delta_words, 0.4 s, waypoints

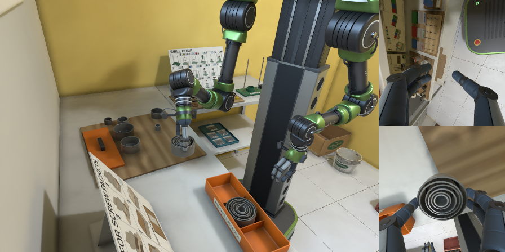R -5 532 792, -1 100 1, -17 -1 99, 86, tips 0 -51 145, 12 51 146, -12 52 146. L 397 671 748, -39 89 -23, 77 46 45, 40, tips 0 29 145, 12 -28 147, -12 -28 147. Base. Camera 1450, 2 51 86, 100 -4 0

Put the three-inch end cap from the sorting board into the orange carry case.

R right 118 up 1 near 136 ccw 2 close 15t500530496i500475498m500474498 L right 0 tipaway 0 close 1t500500500i500500500m500500500 B500500500
